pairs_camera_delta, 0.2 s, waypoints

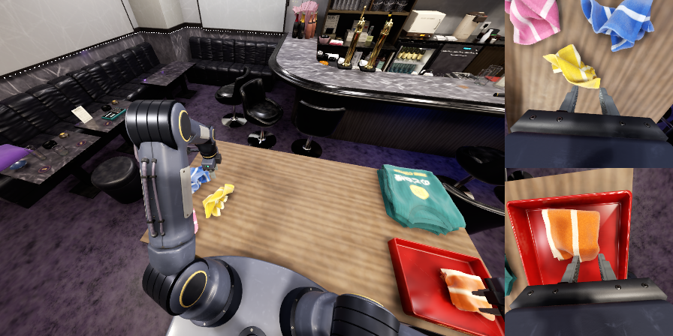R 762 445 558, 16 62 77, -24 78 -58, 34. L -181 20 805, 0 65 76, 6 -76 65, 40. Base. Camera 820, 0 -65 -76

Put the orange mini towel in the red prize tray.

R: position x=+14 y=+13 z=-3 rotation rx=+4.1 ry=-2.3 rz=+1.2 grip=+8 | L: position x=+0 y=+0 z=+0 rotation rx=+0.0 ry=+0.1 rz=+0.0 | base forward=+0 left=+0 turn_left=+0.0
